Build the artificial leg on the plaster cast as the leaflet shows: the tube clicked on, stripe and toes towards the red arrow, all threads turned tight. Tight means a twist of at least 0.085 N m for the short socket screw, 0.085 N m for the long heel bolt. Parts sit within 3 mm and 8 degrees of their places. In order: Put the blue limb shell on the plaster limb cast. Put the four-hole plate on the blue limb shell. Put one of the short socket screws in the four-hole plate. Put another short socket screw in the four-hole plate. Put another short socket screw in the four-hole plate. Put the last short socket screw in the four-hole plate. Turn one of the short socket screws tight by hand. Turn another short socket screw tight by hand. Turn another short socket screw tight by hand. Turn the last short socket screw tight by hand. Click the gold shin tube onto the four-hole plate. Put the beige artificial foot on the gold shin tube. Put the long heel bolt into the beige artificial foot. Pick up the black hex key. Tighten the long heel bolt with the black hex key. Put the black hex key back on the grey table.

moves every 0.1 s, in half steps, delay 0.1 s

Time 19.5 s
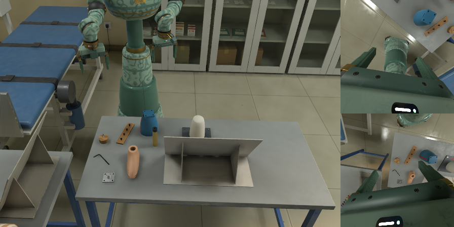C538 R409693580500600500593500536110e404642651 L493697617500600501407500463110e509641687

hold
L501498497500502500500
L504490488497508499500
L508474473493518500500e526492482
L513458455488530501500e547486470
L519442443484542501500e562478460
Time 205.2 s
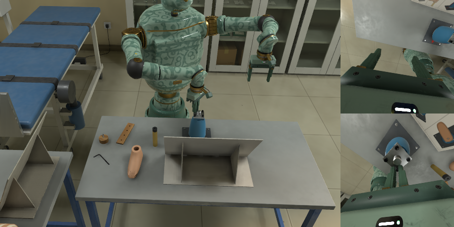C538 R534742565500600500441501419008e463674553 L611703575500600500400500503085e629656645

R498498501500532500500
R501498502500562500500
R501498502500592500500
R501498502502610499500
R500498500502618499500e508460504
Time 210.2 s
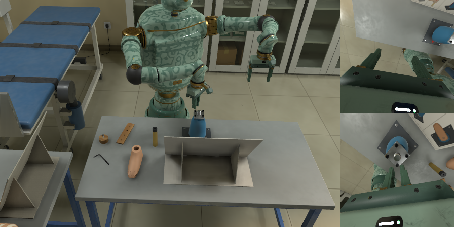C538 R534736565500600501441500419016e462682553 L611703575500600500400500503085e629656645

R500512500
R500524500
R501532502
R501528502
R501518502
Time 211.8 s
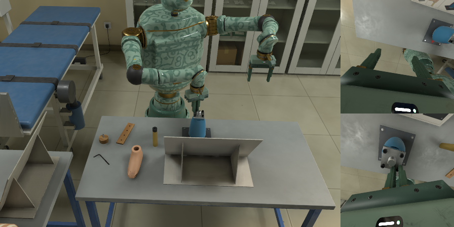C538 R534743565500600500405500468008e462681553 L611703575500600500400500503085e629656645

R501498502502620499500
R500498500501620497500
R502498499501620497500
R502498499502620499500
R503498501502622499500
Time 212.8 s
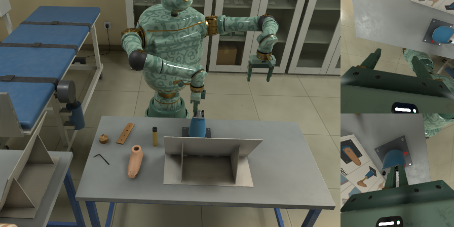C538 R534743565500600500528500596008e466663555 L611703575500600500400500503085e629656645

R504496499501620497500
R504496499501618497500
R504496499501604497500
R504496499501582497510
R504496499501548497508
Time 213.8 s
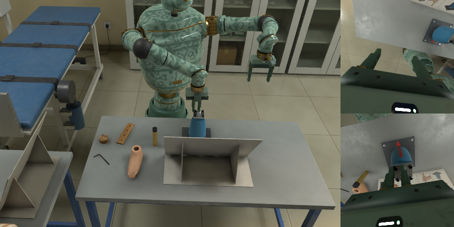C538 R534742565500600500600500503016e470651558 L611703575500600500400500503085e629656645

R498466501500438500500
R498476501498406501500
R498490501498390501500
R498498501498388501500
R498500501498388501500
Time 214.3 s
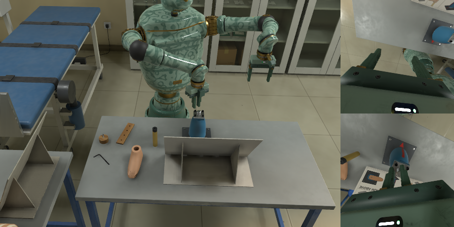C538 R534736565500600500579500561016e466654557 L611703575500600500400500503085e629656645

R498500501498386501500
R500500500498386501500
R500500500498388501500
R498500501498388501500
R498500501498388501500
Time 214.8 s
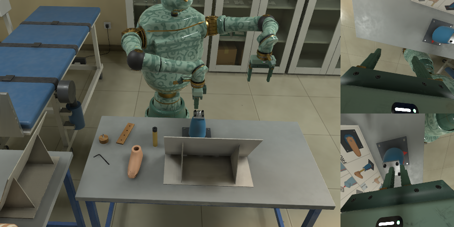C538 R534736565500600500489500599016e463664554 L611703575500600500400500503085e629656645

R498500501498388501500
R498500501498388501500
R498500501498386501500
R498500501500386500500
R498500501500388500500
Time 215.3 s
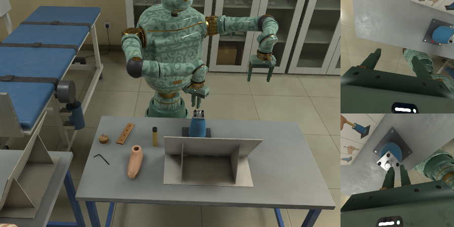C538 R534736565500600500410500543016e462673553 L611703575500600500400500503085e629656645

R498500501497388499500
R498500501497386499500
R498500501500388500500
R498500501500404500500
R501500502500422500500
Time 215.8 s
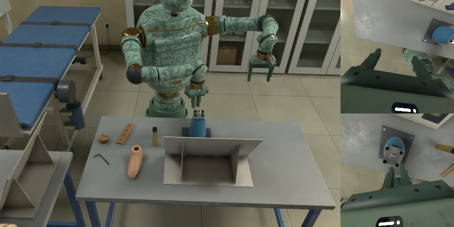C538 R534736565500600501416500446016e462682553 L611703575500600500400500503085e629656645

R501500502498454501500
hold
hold
hold
R498512501
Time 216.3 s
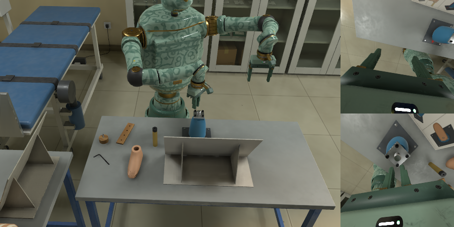C538 R534736565500600500441500419016e462685554 L611703575500600500400500503085e629656645

R498524501
R498530501
R500528500
R500518500
R498506501502500499483
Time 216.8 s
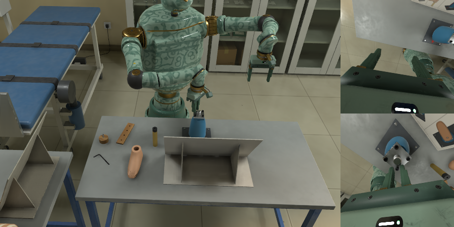C538 R534742565500600500441500419016e462689555 L611703575500600500400500503085e629656645

hold
hold
hold
R501498502500504500500
R501498502500530500500
R500498500499564498500
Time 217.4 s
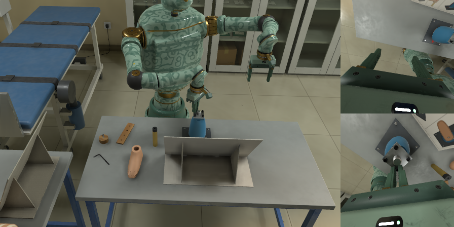C538 R534743565500600501440501420008e462690555 L611703575500600500400500503085e629656645

R500498500499594498500
R500498500500610500500
R500498500500618500500
R500496500502620499500
R500496500501620497500
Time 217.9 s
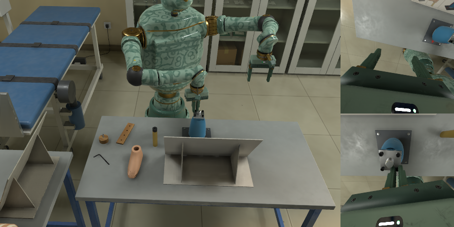C538 R534743565500600500401500489008e462683554 L611703575500600500400500503085e629656645

R501498502500620500500
R501498502500620500500
R501496502502622499500
R500496500501620497500
R502496499501620497500
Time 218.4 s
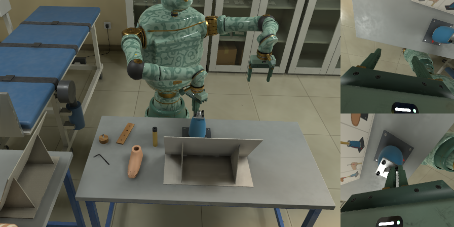C538 R534743565500600500444500583008e463674553 L611703575500600500400500503085e629656645

R502496499502620499500
R501496502502620499500
R501498502502620499500
R501498502502622499500
R503496501502622499500
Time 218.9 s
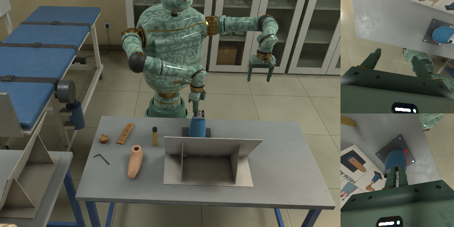C538 R534743565500600500547501588008e465665554 L611703575500600500400500503085e629656645

R503496501501618497500
R503496501501602497500
R503496501501582497510
R503496501501548497509
R501496502
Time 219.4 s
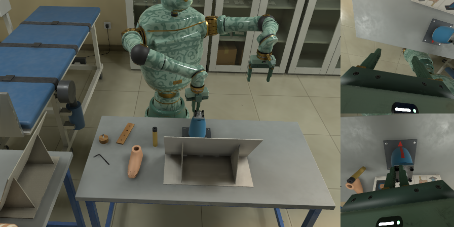C538 R534743565499600500599501511018e468657556 L611703575500600500400500503085e629656645

R498482501500492500500
R498466501500472500500
R499466503500438500500
R498478504498406501500
R497490499498390501500
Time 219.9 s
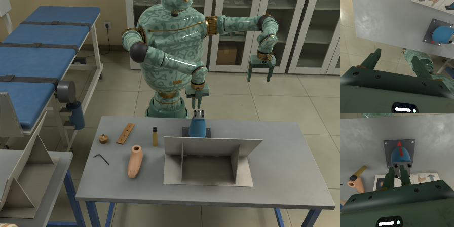C538 R534738565500600500597500525017e467655556 L611703575500600500400500503085e629656645

R497496499498388501500
R498500501498388501500
R498500501498386501500
R500500500498386501500
R500500500498386501500
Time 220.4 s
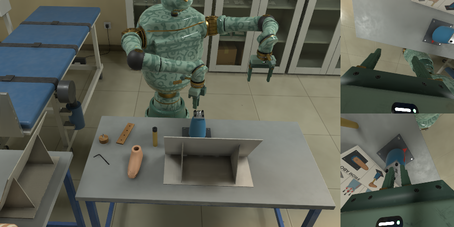C538 R534736565500600500530500595017e463664554 L611703575500600500400500503085e629656645

R498500501498388501500
R498500501498388501500
R498500501498388501500
R498500501498386501500
R499500503500386500500
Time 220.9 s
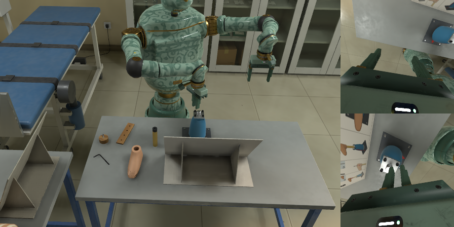C538 R534736565500600500435500576017e462673553 L611703575500600500400500503085e629656645

R499500503500386500500
R500500500499388498500
R500500500497388499500
R498500501498388501500
R499500503498388501500
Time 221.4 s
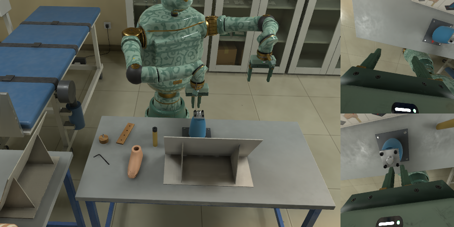C538 R534736565501600500401501484017e462682553 L611703575500600500400500503085e629656645

R498500501500402500500e502536506
R498500501500422500500
R498500501500456500500
hold
R501500502500498500500
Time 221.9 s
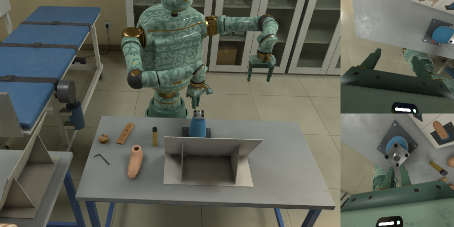C538 R534736565500600501440501420017e462689555 L611703575500600500400500503085e629656645

hold
R498498501
R498500501
R498512501
R500524500
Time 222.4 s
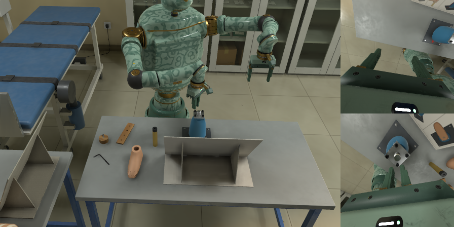C538 R534737565500600501441501419017e462689555 L611703575500600500400500503085e629656645

R499528498
R499526498
R498518501
R498506501497500499483
hold
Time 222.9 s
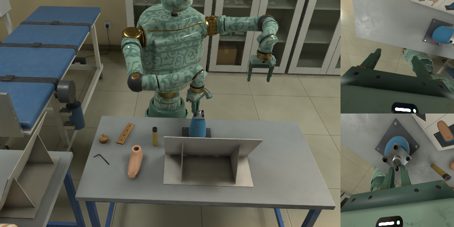C538 R534743565500600501441501419016e462693556 L611703575500600500400500503085e629656645

R500498500500500500500
hold
R501498502500504500500
R500498500500530500500
R500498500500564500500
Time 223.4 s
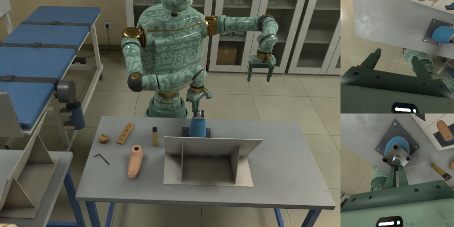C538 R534743565500600500438500421008e462693556 L611703575500600500400500503085e629656645

R500498500500592500500
R500498500499610498500
R500498500499618498500
R500498500500620500500
R501498502502622499500e502474496
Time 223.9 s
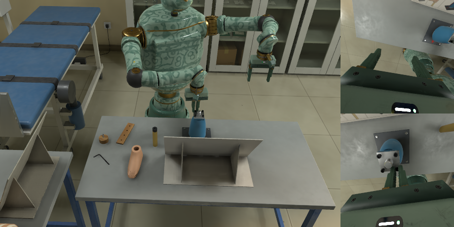C538 R534743564500600500400500500008e462687554 L611703575500600500400500503085e629656645

R501498502502622499500
R500498500502620499500
R500498500500620500500
R500498500500620500500
R501496502499620498500
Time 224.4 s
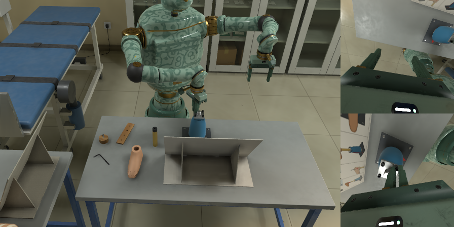C538 R534743565500600500454500589008e462679553 L611703575500600500400500503085e629656645

R501496502501620497500
R500496500502620499500
R500498500502620499500
R500498500502620499500
R501498502502620499500
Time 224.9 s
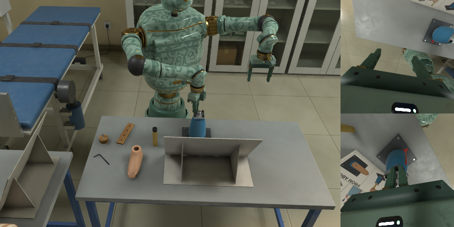C538 R534743564500600500557500582008e464670554 L611703575500600500400500503085e629656645

R501496502502618499500
R501496502501604497500
R501496502501584497510
R501496502500548500508
R500498500500518500500
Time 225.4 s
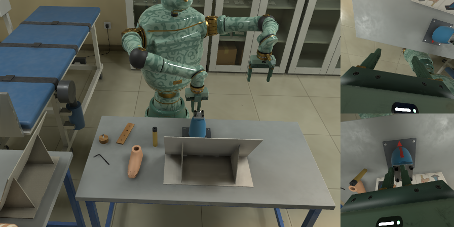C538 R534743565500600500600500506018e466661555 L611703575500600500400500503085e629656645

hold
R498496501500498500500
R499480503500488500500
R499466503500472500500
R498468501500438500500
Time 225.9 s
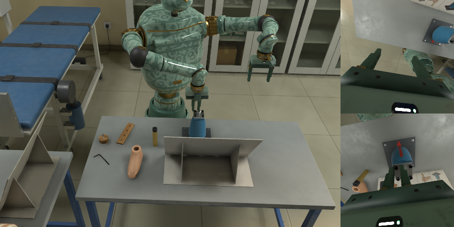C538 R534740565500600500600500508016e466660555 L611703575500600500400500503085e629656645

R500476500498406501500
R500488500498390501500
R498496501498388501500
R498500501498386501500
R498500501498386501500
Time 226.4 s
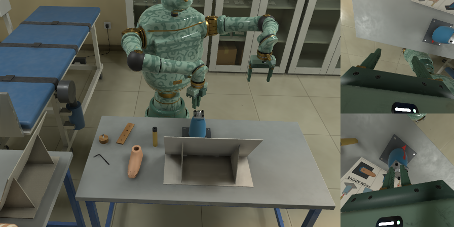C538 R534736565500600500558500582016e464664554 L611703575500600500400500503085e629656645

R498500501500388500500
R498500501500388500500e493544497
R498500501498388501500
R500502500498386501500
R500502500498386501500
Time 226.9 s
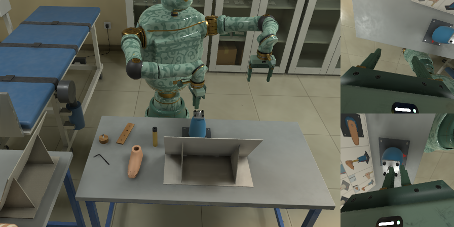C538 R534736565500600500461500592016e462674553 L611703575500600500400500503085e629656645

R498500501498386501500
R499500503498388501500
R499500503500388500500
R498500501500388500500
R498500501500386500500e501540504
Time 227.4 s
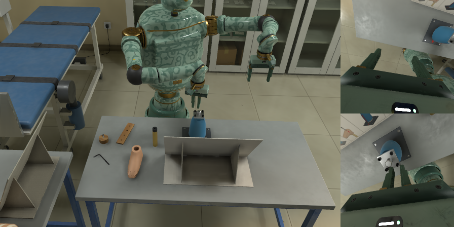C538 R534736565500600500401500514016e462682554 L611703575500600500400500503085e629656645

R498500501498386501500
R499500503498390501500
R498500501499404498500
R498500501500422500500
R497500499500454500500
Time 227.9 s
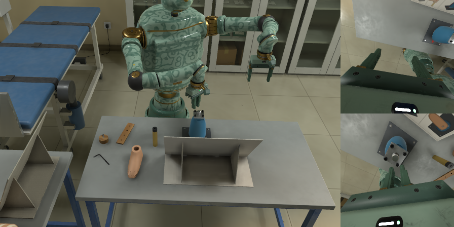C538 R534736565500600500431500428016e462691555 L611703575500600500400500503085e629656645

hold
hold
hold
R501512502
R501524502
R501530502
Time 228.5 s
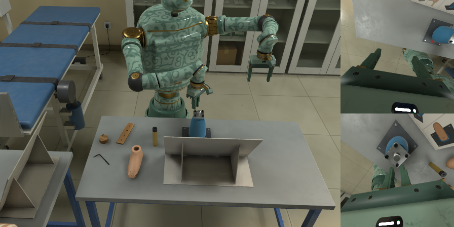C538 R534737565500600500441500419016e462693556 L611703575500600500400500503085e629656645

R498528501
R498518501
R498506501498500501483
hold
hold
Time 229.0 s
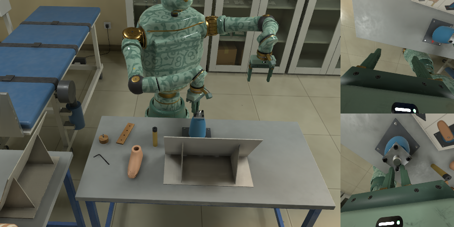C538 R534743565500600500441500420011e462698557 L611703575500600500400500503085e629656645

hold
R500498500500504500500
R501498502500530500500e500500500
R501498502499562498500
R500498500499592498500
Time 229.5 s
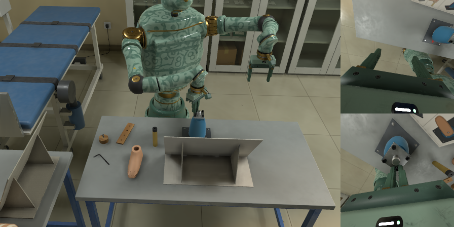C538 R534743565500600500430500429008e463697557 L611703575500600500400500503085e629656645

R500498500502610499500
R500498500502618499500
R500498500500620500500
R500498500500622500500e499472496
R500498500500622500500
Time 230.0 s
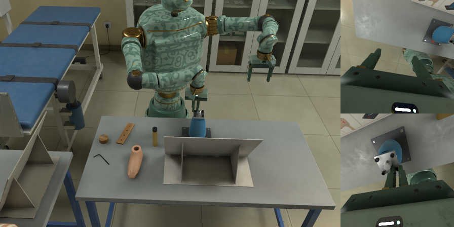C538 R534743565500600500402500522008e462690555 L611703575500600500400500503085e629656645

R500498500500620500500
R500498500500620500500
R500496500499620498500
R500496500499620498500
R500496500502620499500
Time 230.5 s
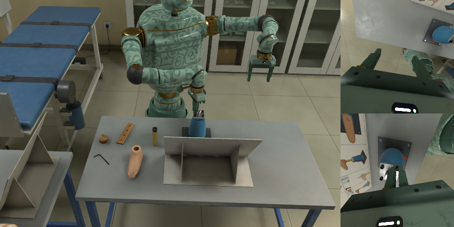C538 R534743565500600500474500596008e462681554 L611703575500600500400500503085e629656645

R501496502502622499500
R501498502502620499500e504474499
R501498502499620498500
R500496500501620497500
R500496500502618499500
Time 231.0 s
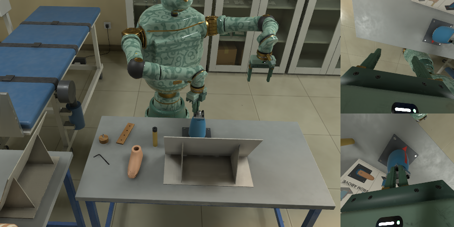C538 R534743565500600499573501568008e463673553 L611703575500600500400500503085e629656645

R501496502502604499500
R501496502502584499510
R501496502501548497508
R500498500499518498500
hold
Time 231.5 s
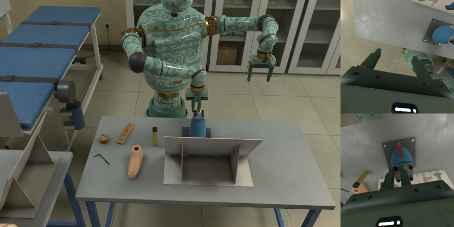C538 R534743565500600500600500503016e465666554 L611703575500600500400500503085e629656645

R498496501500498500500
R499482503500488500500
R499466503500472500500
R500466500500438500500
R498476501498406501500
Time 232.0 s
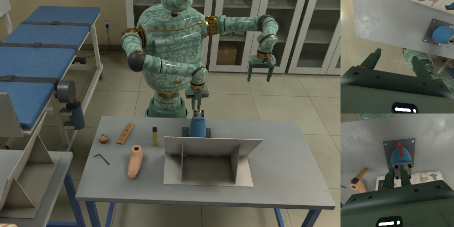C538 R534738565500600500599500517016e464665554 L611703575500600500400500503085e629656645

R498490501498390501500
R498496501498386501500
R500500500499386503500e498542497
R500500500498388501500
R498500501498388501500
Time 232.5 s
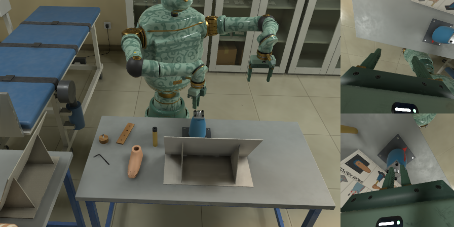C538 R534736565500600500540500592016e462671553 L611703575500600500400500503085e629656645

R498500501498388501500
R499500503498386501500
R498500501500386500500
R498500501500386500500
R498500501498388501500e503536505
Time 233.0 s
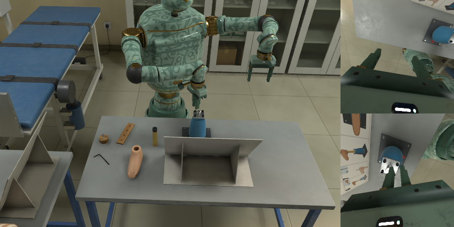C538 R534736565500600500443500582016e462680553 L611703575500600500400500503085e629656645

R499500503498388501500
R499500503498388501500
R498502501500386500500
R500500500500386500500e504538509
R498500501500386500500
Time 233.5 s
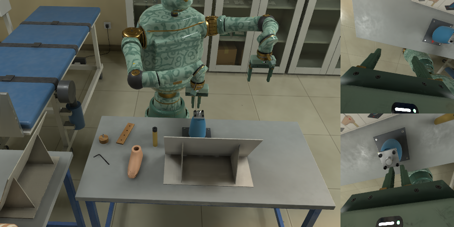C538 R534737565500600501400500494016e462689555 L611703575500600500400500503085e629656645

R498500501498390501500
R498500501497404499500
R501500502500422500500
R501500502500454500500e504520507
R498500501
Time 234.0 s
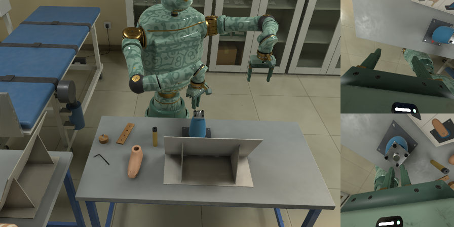C538 R534737565500600500439500421016e463697557 L611703575500600500400500503085e629656645

hold
hold
R500512500500500500500
R500524500
R498532501
